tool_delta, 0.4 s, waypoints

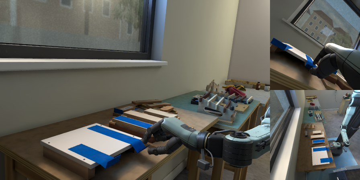R 70 298 686, -61 67 42, -50 -74 45, 5, tips 19 39 149, 21 74 150, 8 52 90, -13 48 79. Base. Camera 304, 1 18 98, 100 -8 0

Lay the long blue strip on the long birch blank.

R499497521500500500499t500500500i500500500m500500500r500501500 B500500500
